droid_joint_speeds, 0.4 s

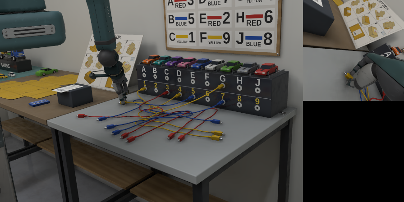R joints -44 74 97 -29 -12, 444 378 16, 10 -8 -99, 60 80 0, 6, tips 15 31 125, 15 62 126, 6 43 74. Torso joints 809. Base. Camera -28 -909 407, 41 87 -28, 89 -44 -7

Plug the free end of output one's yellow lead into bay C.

[0.00, 0.00, 0.00, 0.00, 0.00, 1.00, 0.000, 0.018, -0.001, 0.001, -0.021, 0.001, 0.000, 0.000, 0.000, 0.000, 0.000, 0.000, 0.000]
